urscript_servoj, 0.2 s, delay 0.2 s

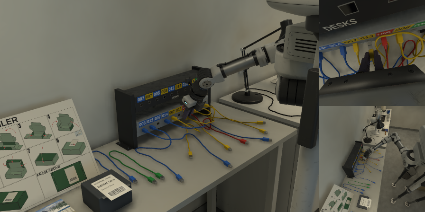R joints 67 98 -112 110 64 -48 55, 793 -125 847, 49 -1 -87, 1 -100 1, 13. Torso joints 666. Camera -183 848 1457, 71 -60 -38, -65 -76 -3
servoj([1.1633, 1.7087, -1.9475, 1.9113, 1.1246, -0.8327, 0.9623])
rq_move(225)
set_torso([0.666])

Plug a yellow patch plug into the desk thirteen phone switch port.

servoj([1.1555, 1.7141, -1.9498, 1.9009, 1.1392, -0.8255, 0.9564])
rq_move(255)
